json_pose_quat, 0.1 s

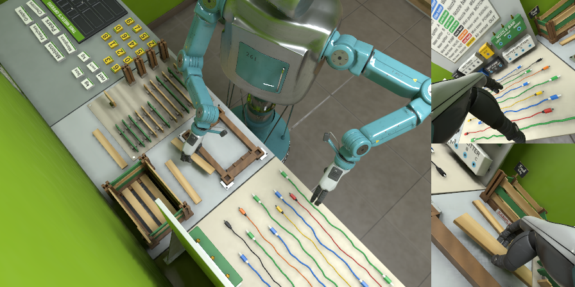R 478 -100 43, 4 -1 -100, 98 -21 4, 25, tips 15 24 124, 24 65 125, 7 65 126. L 407 389 219, 0 0 -100, -100 0 0, 96, tips 15 12 123, 21 -106 124, 4 -106 125. Base. Camera 901 242 1476, -33 -18 -92, -49 87 0
{"right": {"position": [0.478, -0.100, 0.043], "rotation": [0.014, 0.779, 0.627, 0.013], "gripper": 0.025, "thumb": [0.015, 0.024, 0.124], "index": [0.024, 0.065, 0.125], "middle": [0.007, 0.065, 0.126]}, "left": {"position": [0.407, 0.389, 0.219], "rotation": [0.000, 0.707, -0.707, 0.000], "gripper": 0.096, "thumb": [0.015, 0.012, 0.123], "index": [0.021, -0.106, 0.124], "middle": [0.004, -0.106, 0.125]}, "base": [0.000, 0.000, 0.000]}

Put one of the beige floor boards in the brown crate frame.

{"right": {"position": [0.444, -0.070, 0.057], "rotation": [0.050, 0.796, 0.602, 0.035], "gripper": 0.010, "thumb": [0.017, 0.044, 0.119], "index": [0.023, 0.056, 0.122], "middle": [0.006, 0.055, 0.122]}}
